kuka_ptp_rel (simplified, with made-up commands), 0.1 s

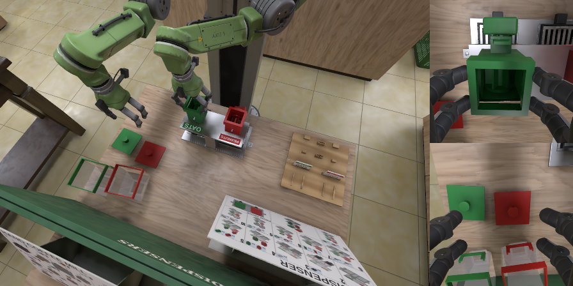R joints 0 -21 76 52 51 -135 -39, 482 -198 1002, 0 1 -100, 1 100 1, 80, tips 18 -48 146, 18 48 146, -18 48 146, -18 -48 147. L joints -38 -33 82 54 51 -137 -1, 352 -13 982, -6 7 -100, 2 100 7, 59, tips 18 36 146, 18 -39 146, -18 -39 146, -18 36 146. Torso joints 841. Base. Camera 712 217 1575, -37 -17 -91, -34 94 -4

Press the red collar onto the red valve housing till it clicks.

R: GRIP(80.4)
L: PTP_REL {A1 0.01, A2 -0.26, A3 -0.10, A4 0.26, A5 -0.13, A6 0.18, A7 -0.14}
L: GRIP(44.3)
